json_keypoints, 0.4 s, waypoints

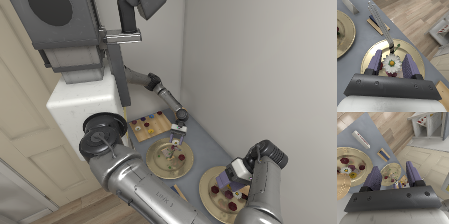R 413 -332 409, -58 2 -82, -81 11 58, 60. L 341 64 180, -44 -69 -57, -84 54 0, 51. Base. Camera 151 -542 975, 17 73 -66, 97 -23 0
{"right": {"points": [482.7, -334.6, 507.2, 445.9, -336.5, 386.1, 380.9, -328.0, 432.4]}, "left": {"points": [393.3, 146.9, 248.4, 310.7, 82.9, 179.7, 370.6, 44.8, 179.8]}, "base": [0.0, 0.0, 0.000]}

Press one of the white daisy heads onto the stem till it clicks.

{"right": {"points": [482.8, -334.6, 507.2, 445.9, -336.4, 386.1, 380.9, -327.9, 432.4]}, "left": {"points": [394.4, 147.4, 271.0, 327.6, 73.6, 202.2, 354.4, 56.2, 202.3]}, "base": [0.1, 0.1, 0.000]}
